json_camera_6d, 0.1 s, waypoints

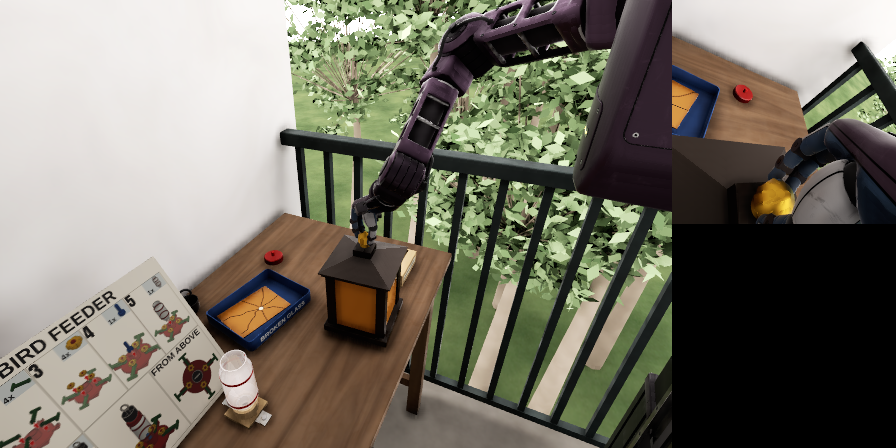R 61 26 809, 3 85 53, -47 -45 76, 22, tips 12 21 104, 20 55 105, 5 55 105, -8 36 47, -18 35 43. Base. Camera 1450, -4 -85 -53
{"arm": {"position": [0.061, 0.026, 0.809], "rotation": [-0.883, 0.274, -0.382, -0.469, -0.454, 0.758], "gripper": 0.022, "thumb": [0.012, 0.021, 0.104], "index": [0.020, 0.055, 0.105], "middle": [0.005, 0.055, 0.105], "ring": [-0.008, 0.036, 0.047], "little": [-0.018, 0.035, 0.043]}, "base": [0.000, 0.000, 0.000]}

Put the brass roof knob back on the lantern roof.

{"arm": {"position": [0.061, 0.026, 0.809], "rotation": [-0.988, -0.055, 0.147, 0.154, -0.525, 0.837], "gripper": 0.007, "thumb": [0.015, 0.040, 0.098], "index": [0.018, 0.046, 0.102], "middle": [0.005, 0.046, 0.102], "ring": [-0.008, 0.035, 0.047], "little": [-0.018, 0.035, 0.043]}, "base": [0.000, 0.000, 0.000]}
